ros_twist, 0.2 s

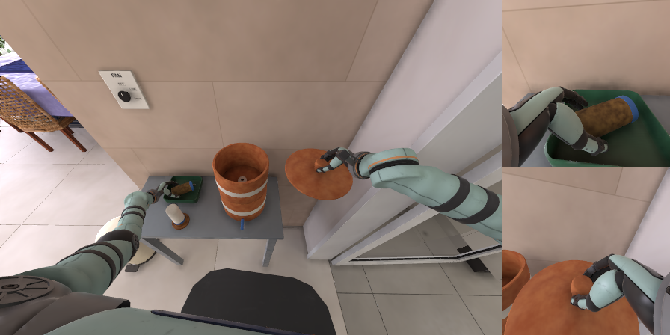R 458 -162 372, 18 54 -82, 95 -32 0, 28, tips 13 19 105, 17 60 105, 3 57 105. L 514 447 36, 34 -58 -74, -86 -51 0, 66, tips 13 0 104, 17 -79 105, 3 -79 105. Base. Head 7 47. Camera 90 9 758, 65 8 -76, 12 -99 0

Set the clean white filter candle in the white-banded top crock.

right_twist: {linear: {x: 0.000, y: 0.000, z: 0.000}, angular: {x: 0.00, y: 0.00, z: 0.00}}
right_gripper: {position: 0.013}
right_thumb: {thumb_x: 0.000, thumb_y: 0.000, thumb_z: 0.000}
right_index: {index_x: 0.000, index_y: 0.000, index_z: 0.000}
right_middle: {middle_x: 0.000, middle_y: 0.000, middle_z: 0.000}
left_twist: {linear: {x: 0.001, y: 0.000, z: 0.029}, angular: {x: 0.00, y: 0.00, z: 0.00}}
left_gripper: {position: 0.067}
left_thumb: {thumb_x: 0.000, thumb_y: 0.000, thumb_z: 0.000}
left_index: {index_x: 0.000, index_y: 0.000, index_z: 0.000}
left_middle: {middle_x: 0.000, middle_y: 0.000, middle_z: 0.000}
cmd_vel: {linear: {x: 0.000, y: 0.000}, angular: {z: 0.00}}
head: {pan: 0.00, tilt: 0.00}
